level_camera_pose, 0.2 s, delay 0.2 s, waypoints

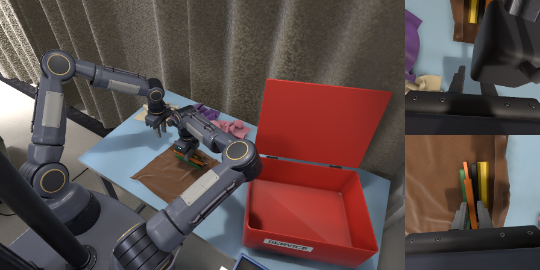R -57 836 688, 0 100 0, 54 0 84, 17. L -178 790 783, 0 100 0, -54 0 -84, 26. Base. Camera 868, 0 72 70, 100 0 0
R486709422500600500554500584017 L456697446500600500446500416026 B500500500

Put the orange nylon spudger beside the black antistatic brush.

R486708422500600500553500585020 L456698446500600500446500416030
